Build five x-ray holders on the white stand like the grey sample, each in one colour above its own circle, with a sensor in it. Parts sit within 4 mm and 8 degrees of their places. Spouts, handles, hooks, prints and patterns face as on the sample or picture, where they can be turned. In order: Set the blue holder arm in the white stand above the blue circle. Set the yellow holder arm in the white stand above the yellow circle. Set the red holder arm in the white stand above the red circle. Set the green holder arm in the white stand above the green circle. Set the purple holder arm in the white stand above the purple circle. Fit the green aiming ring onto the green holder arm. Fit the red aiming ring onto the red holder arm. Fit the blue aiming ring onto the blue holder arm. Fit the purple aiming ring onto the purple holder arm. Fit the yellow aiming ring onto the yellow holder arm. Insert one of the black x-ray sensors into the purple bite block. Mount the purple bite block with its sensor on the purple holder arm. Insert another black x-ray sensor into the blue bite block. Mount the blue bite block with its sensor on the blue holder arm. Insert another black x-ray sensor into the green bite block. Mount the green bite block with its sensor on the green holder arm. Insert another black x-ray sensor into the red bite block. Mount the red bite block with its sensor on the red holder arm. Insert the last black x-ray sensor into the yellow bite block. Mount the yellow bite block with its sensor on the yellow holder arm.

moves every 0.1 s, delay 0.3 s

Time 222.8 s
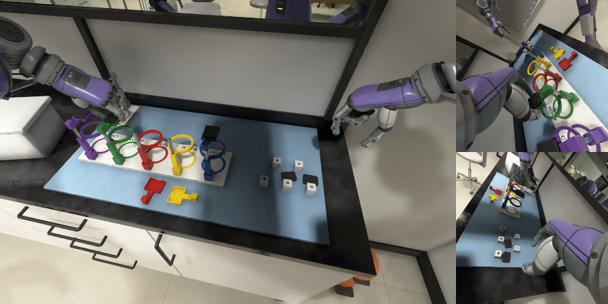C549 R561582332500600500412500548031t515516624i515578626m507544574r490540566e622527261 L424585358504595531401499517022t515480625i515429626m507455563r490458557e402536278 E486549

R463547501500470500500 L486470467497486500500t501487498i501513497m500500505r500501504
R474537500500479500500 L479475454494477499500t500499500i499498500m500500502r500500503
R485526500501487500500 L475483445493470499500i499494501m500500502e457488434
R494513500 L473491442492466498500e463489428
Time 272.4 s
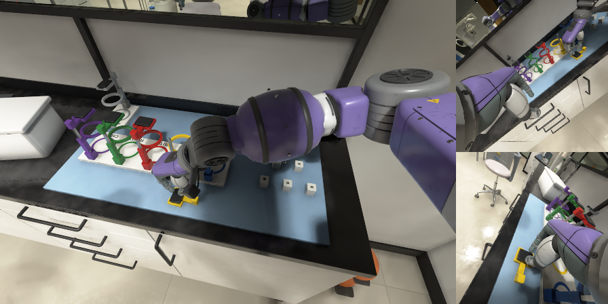C549 R467610318500600500407500537001t515535624i516559625m507543574r490540566e563546316 L390572287500600500467500405017t515476624i515430625m506457574r490460566e379528192 E486549

R500502500t501504499i501496499m500500499r500500499
R500504499t499496501i499503501m500500501r500500501
R500506499t500504499i500496499m500500499r500500499
R500507500t500498501i500502501m500500501r500500501
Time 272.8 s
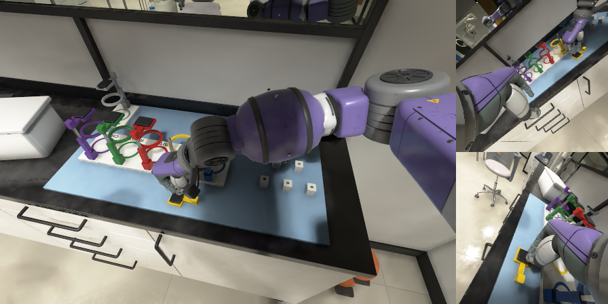C549 R467610318500600500407500537000t515540623i516555625m506543574r490540566e563546316 L390572287500600500467500405017t515476624i515430625m506457574r490460566e379528192 E486549

R501507500t500498501i500502501
R501508500
R501509500t499495502
Rt499493502
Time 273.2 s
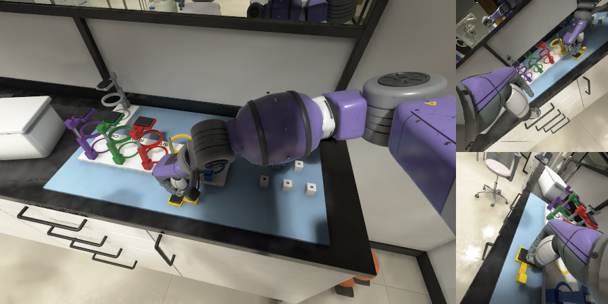C549 R466612318500600500407500537000t516541623i516555625m506543574r490540566e563547316 L390571288500600500467500405017t515476624i515430625m506457574r490460566e379528192 E486549

Rt499491503
Rt499489503
Rt499488503
Rt499487503
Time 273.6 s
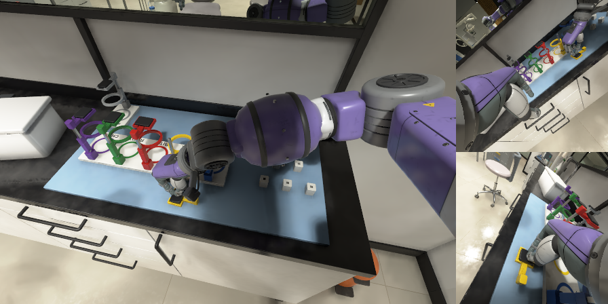C549 R466612318499600500407500537000t516543623i516557626m506543574r490540566e563548316 L390572288500600500467500405017t515476624i515430625m506457574r490460566e379528192 E486549

R503508500t499486503
Rt499485504
R503509500t498485504
R503510499t498484504
R504512499t498483504
Rt498482504
hold
Rt498481504
Rt498480504
R505513499t498479504
Rt498478504
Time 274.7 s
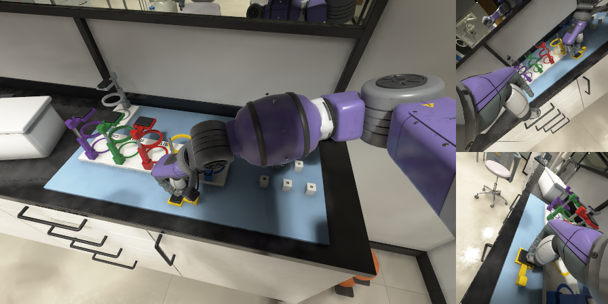C549 R466612318499600500407499536000t515541624i516557626m506543574r490540566e562548316 L390572288500600500467500405017t515476624i515430625m506457574r490460566e379528192 E486549

R505514499
R505515499t498477504
R505516499t498476504
R505517499
R506518499t498475503
hold
Rt498475503
hold
Rt498475504
R506518499
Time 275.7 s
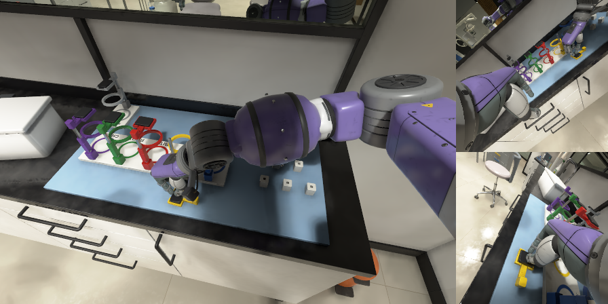C549 R465612318499600500407499536000t515540623i516557626m506543574r490540566e562548316 L390572288500600500467500405017t515476624i515430625m506457574r490460566e379528192 E486549

R506519499
hold
Rt499475504
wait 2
R507509499
R507501499t499470504i499504500e504496500
R505499499500498499500t499463502i499509499
R503501499500495498500t500462498i499514499
R499498499499490496500t500494498i499516500
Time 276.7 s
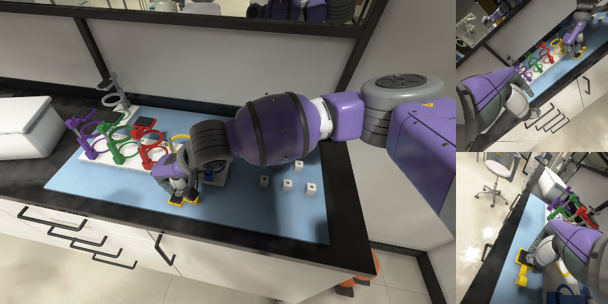C549 R466611318500600500407500537004t515532625i516557626m506543574r490540566e563547316 L390572287500600500467500405017t515476624i515430625m506457574r490460566e379528192 E486549

R497497498498485494500t500510499
R496496498498483493500t500516500
R497496498499483493500
R498497498499487495500t500505500
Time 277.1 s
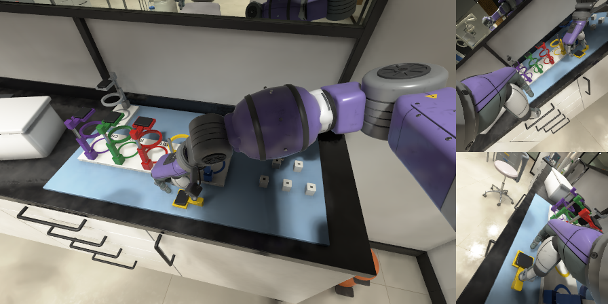C549 R467611317505600499403505524037t514507625i515574625m506543575r490540566e560543317 L390571287500600500467500405017t515476624i515430625m506457574r490460566e379528192 E486549

R499499498499492497500
hold
hold
hold
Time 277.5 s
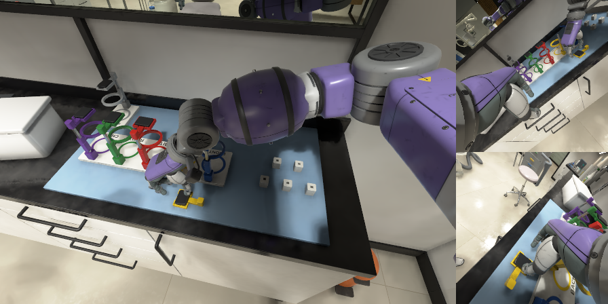C549 R466610317513599499401513506028t515517625i515576626m506543575r490540566e555538319 L390571288500600500467500405017t515476624i515430625m506457574r490460566e379528192 E486549

R500501500500499500500
hold
R499504500
R499507500e497500501
R500510500
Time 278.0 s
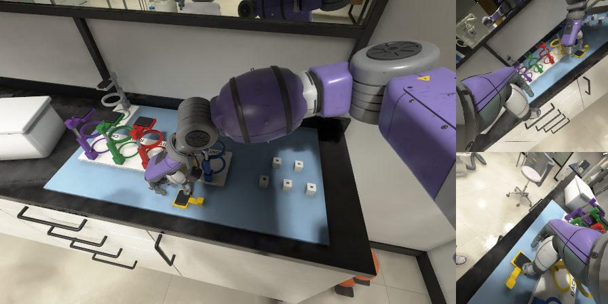C549 R466610317513599499401513504028t515517625i515576626m506543575r490540566e555538319 L390571288500600500467500405017t515476624i515430625m506457574r490460566e379528192 E486549

R500510500t500503500i500497500
R500509500500500499500t500506500i500494500
R499508500
R500507500t500501500i500494500
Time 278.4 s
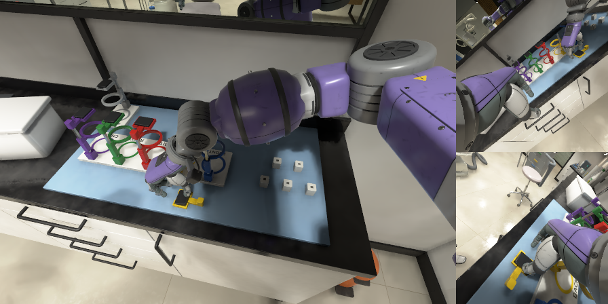C549 R466612317513599499401513504028t515517625i515576626m506543575r490540566e554539319 L390571287500600500467500405017t515476624i515430625m506457574r490460566e379527192 E486549

Ri500494500
Rt501502499i500494500
Ri501494500
Rt501502500i501494500
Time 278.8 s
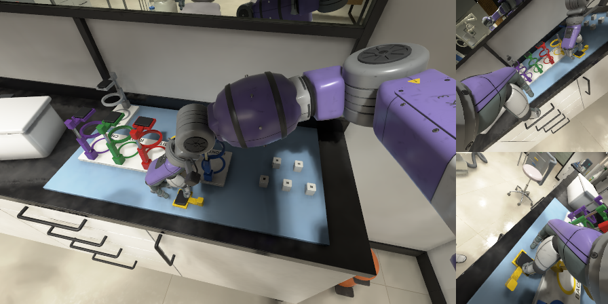C549 R465613317514599500401514504025t514517625i515570626m506543574r490540566e553539319 L390571287500600500467500405017t515476624i515430625m506457574r490460566e379528192 E486549

Rt500501500i500494500
Ri500494500
Ri500494500
Ri501494500
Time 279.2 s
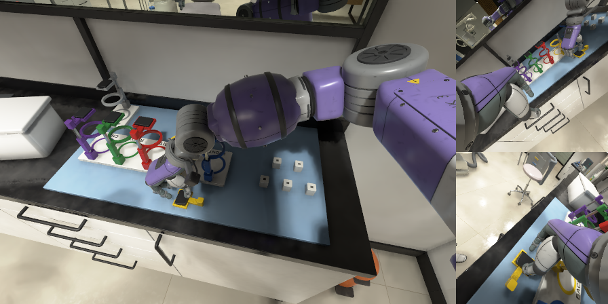C549 R465614317515599500401515504022t515516624i516562626m506543574r490540566e553539319 L390571287500600500467500405017t515476624i515430625m506457574r490460566e379528192 E486549

Ri501494499
Rt501505500m500500499
Rt501511499i501492497m500500498r500500498
R501505500t501518497i502488494m500500497r500500497
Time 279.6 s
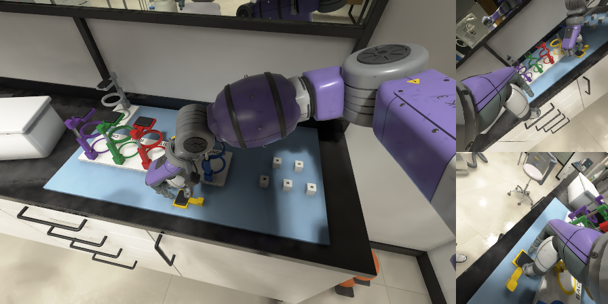C549 R465614317515599500401515504018t514516624i516555626m506543574r490540566e553539319 L390571287500600500467500405017t515476624i515430625m506457574r490460566e379527192 E486549

Rt502521496i503486493m500500497
R499500500500500500500m500500497r500500497
R499500500i502491495m500500497r500500497
Rm500500497
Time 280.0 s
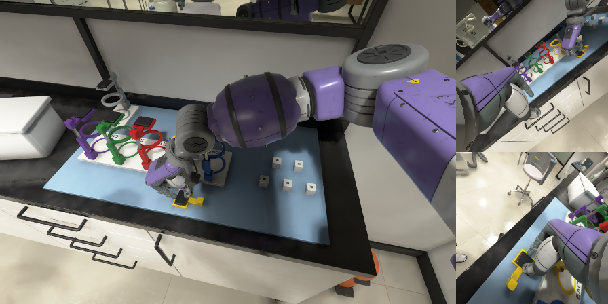C549 R465614317515599500401515504013t515517624i518546623m506543572r490540564e553539319 L390571287500600500467500405017t515476624i515430625m506457574r490460566e379528192 E486549

Rm500500497r500500497
Rm500500497
R500500500500500500500
Rm500500497r500501498
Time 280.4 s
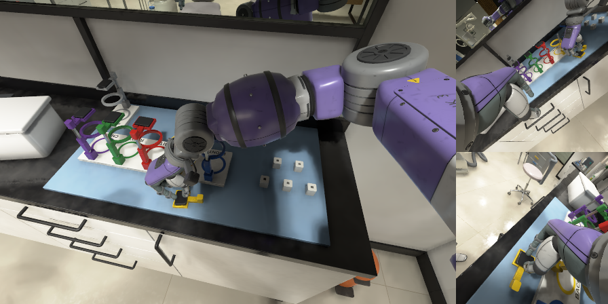C549 R465613317515599500401515504009t513521624i521548623m506544568r490540561e553539319 L390571287500600500467500405017t515476624i515430625m506457574r490460566e379527192 E486549

hold
hold
Ri498489495m500501499r500501499
Rt503511498i497495497m500501501r500500501
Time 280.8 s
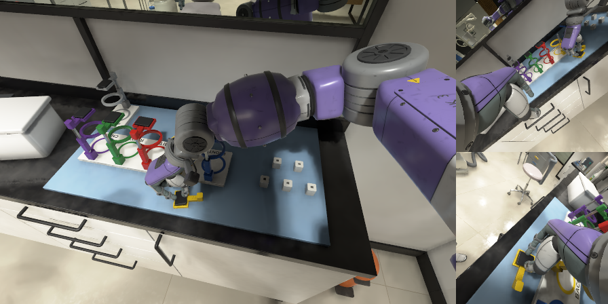C549 R465613317515599500401515504008t513522623i521548623m506544565r490541558e553539319 L390571287500600500467500405017t515476624i515430625m506457574r490460566e379527192 E486549

Rt503503500i497510501m500500506r500499505
Rt503497501i497525502
Rt502495501i497527502m500500505r500499506
Rt501493501r500500505
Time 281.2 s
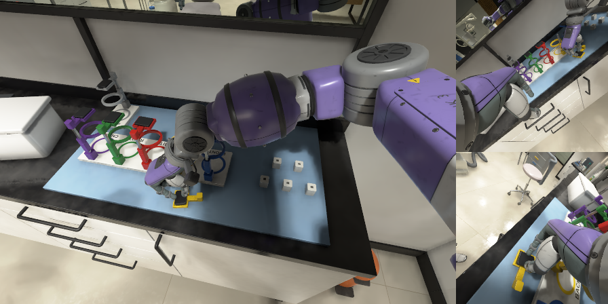C549 R465613317515599500401515504010t513522623i518550624m506544564r490542558e553539319 L390571287500600500467500405017t515476624i515430625m506457574r490460566e379527192 E486549

Ri499506500m500500505
Rt501495500
hold
hold
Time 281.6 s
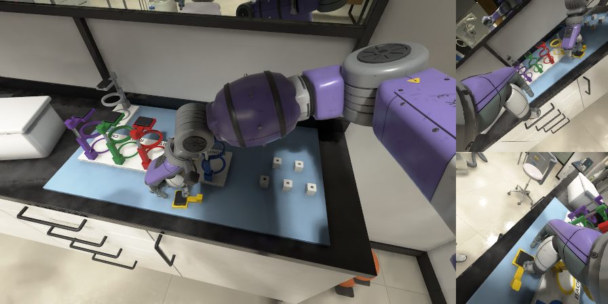C549 R465613317515599500401515504026t515519624i515577626m506544571r490540565e553539319 L390571287500600500467500405017t515476624i515430625m506457574r490460566e379527192 E486549

hold
R501498500
R502495499500500502500t500501501i500497500
R509493499500500508500t500505500i500494500
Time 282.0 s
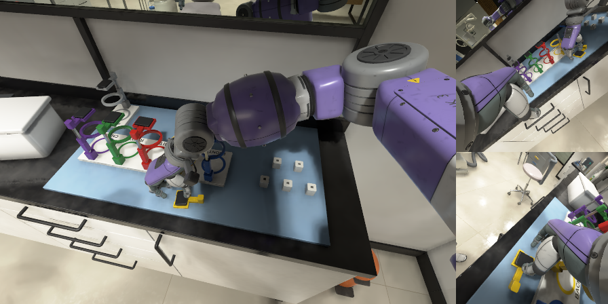C549 R465613317515599500401515504029t515516624i515576626m506544574r490541566e553539319 L390571287500600500467500405017t515476624i515430625m506457574r490460566e379527192 E486549

R517494500500500514500i500494500
R516496500500500512500t499506500i500494500
Rt499504500i500494500
Rt500504500i500494500
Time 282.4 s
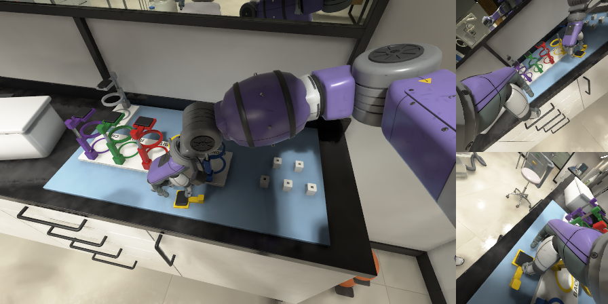C549 R469611317505600500400505504023t516519624i515571626m506544574r490541566e562540317 L390571287500600500467500405017t515476624i515430625m506457574r490460566e379527192 E486549

Rt500505500i500494500
Rt500505500i500494500
Rt500505500i501493500
Rt500505500i501494500
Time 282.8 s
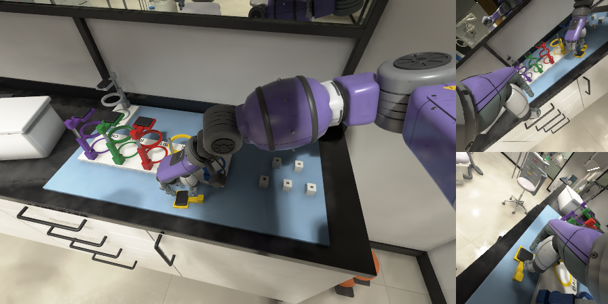C549 R470611316500600500400500504015t515524625i515564626m507544574r490541566e566541316 L390571287500600500467500405017t515476624i515430625m506457574r490460566e379528192 E486549

Rt500505500
Rt500505500
Rt500505500
R500501500i500499500
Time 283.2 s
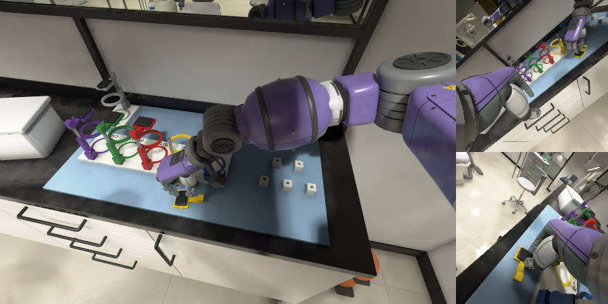C549 R470611317500600500400500504006t515530625i516558626m506544575r490541566e565541316 L390571287500600500467500405017t515476624i515430625m506457574r490460566e379527192 E486549

R500504499t500505498i501495498m500500499r500500499
R500508499501500501500t500502500i500500499m499500500r500499500
R500510499i500501500
R501509500500500500500
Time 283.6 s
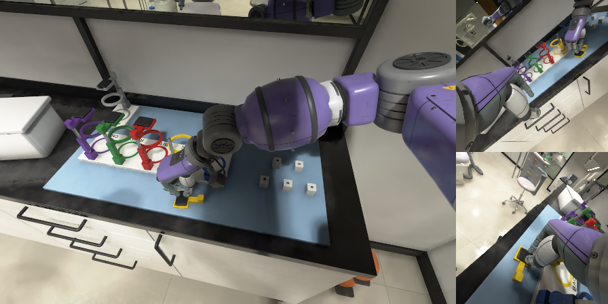C549 R470611316500600500400500504000t515536624i516555625m506544574r490541566e565541316 L390571287500600500467500405017t515476624i515430625m506457574r490460566e379527192 E486549

R501509500
R501509500m501500500
Rt500494502
Rt500492503
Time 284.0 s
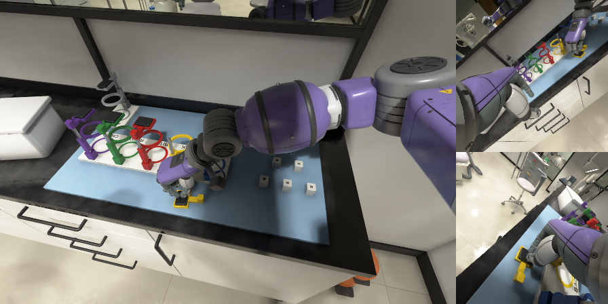C549 R469612317499600501400499504000t515542623i516556625m506544574r490540566e565542316 L390572287500600500467500405017t515476624i515430625m506457574r490460566e379528192 E486549

hold
Rt500490503
Rt500489503
Rt500488503
Rt500487503
Rt499486503
Rt499486503
Rt500485503
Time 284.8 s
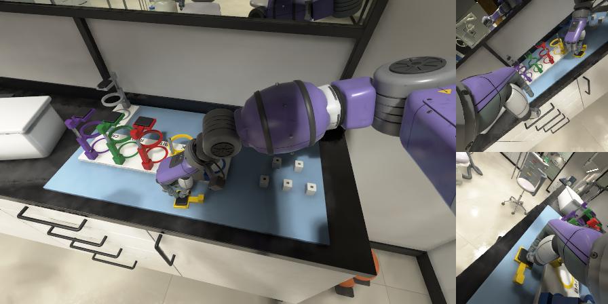C549 R469612317499600501400499504000t515541623i516556626m507544574r490540566e565542316 L390572287500600500467500405017t515476624i515430625m506457574r490460566e379528192 E486549

R504510500
R504511500t500484503
R504512500t499484504
R504513499t499483504
Rt499482504
hold
Rt500481504
hold
R505514500t500480504
R505515500
R505516500t500479504
R505517499t499479504
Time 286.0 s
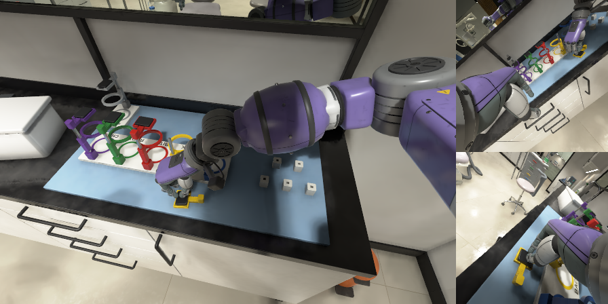C549 R468612317499600501400499504000t515540624i516556626m507544574r490540566e565542317 L390572287500600500467500405017t515476624i515430625m506457574r490460566e379528192 E486549

R506518499t499479504
hold
R506518500t499479504
hold
Rt500478503
R506514500
R506505500
R506499499500499498500t500472503i499505500
R504498499500496497500t500467501i499510500
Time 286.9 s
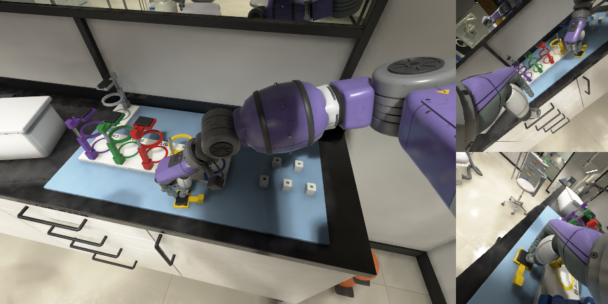C549 R468612317499600501400499504000t515539624i516556626m507544574r490540566e564542317 L390572287500600500467500405017t515476624i515430625m506457574r490460566e379528192 E486549

R500497498500492496500t500482498i499515500
R497496497500487493500t500499498i499516500e482485506
R497497496500486491500t500508499
R497497497501488493500i500505500
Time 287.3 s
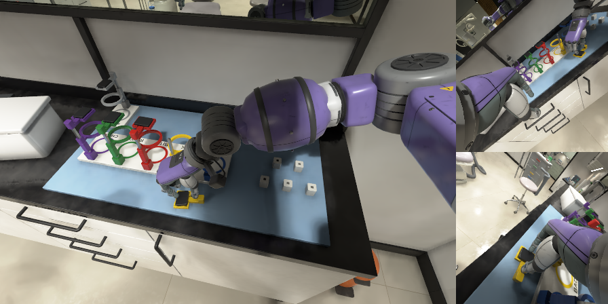C549 R470611316503600501400503498031t515508626i515566626m507544574r490540566e563540317 L390571287500600500467500405017t515476624i515430625m506457574r490460566e379527191 E486549

R499498498500493496500t500505500
R500499499500497498500
hold
hold
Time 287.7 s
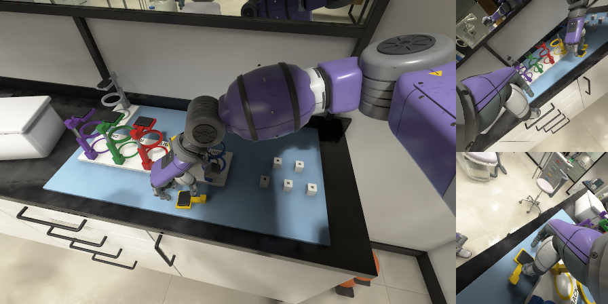C549 R469609315512599503402513482029t515516625i515576626m507544574r490540566e557536319 L390571287500600500467500405017t515476624i515430625m506457574r490460566e379527191 E486549

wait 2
R500501500
R500502500
hold
R500502500
hold
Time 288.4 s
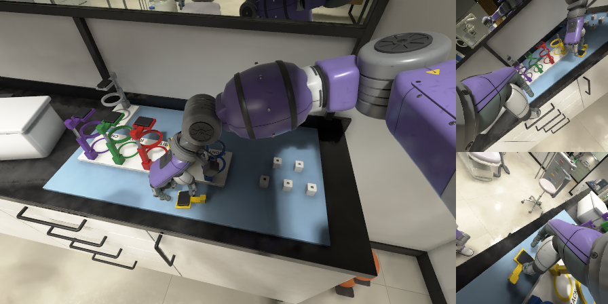C549 R469609315513599503403513482028t515517625i515576626m507544574r490540566e557536319 L390571287500600500467500405017t515476624i515430625m506457574r490460566e379527191 E486549

hold
R500505500
R500510500t500503500i500497500
R500513501t500506500i500495500
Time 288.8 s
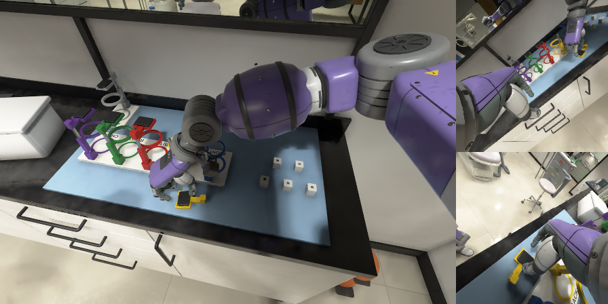C549 R469610315513599503403513482028t515517625i515576626m507544574r490540566e557536319 L390571287500600500467500405017t515476624i515430625m506457574r490460566e379527191 E486549

R499512501i500495500
R499507500t500505500i500495500
Rt500501500i500494500
R500501500i500494500
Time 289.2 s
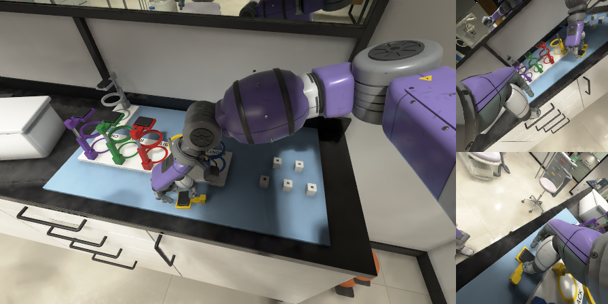C549 R469614315513599503403513482023t515520625i515572626m507544574r490540566e556539318 L390571287500600500467500405017t515476624i515430625m506457574r490460566e379527191 E486549

Rt500503499i500498499
Rt501511498i501493498m500500499r500501499
Rt501518496i502487496m500500497r500500497
Rt501521495i502482495
Ri502484495m500500497r500500497
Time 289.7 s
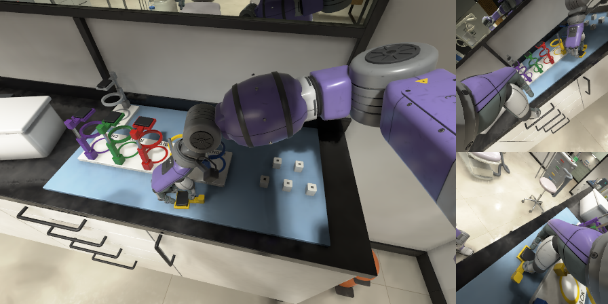C549 R469614315513599503403513482020t515521625i515568625m507544574r490540566e556539318 L390571287500600500467500405017t515476624i515430625m506457574r490460566e379527191 E486549

Rt501518495m500500497r500500497
Rt501519495i503484495m500500497r500500497
Rt501514497i502488497
Rt500505499i500496499m500500501r500500501
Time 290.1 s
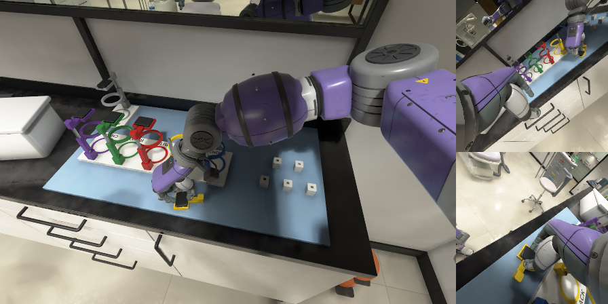C549 R469614315513599503403513482014t516525624i515565625m507544571r490540563e556539318 L390571287500600500467500405017t515476624i515430625m506457574r490460566e379527191 E486549

Rt500499500i500501500m500500502r500500502
Rt500499500i500501500
Rt500498500i500502500
Rt500498500i500502500
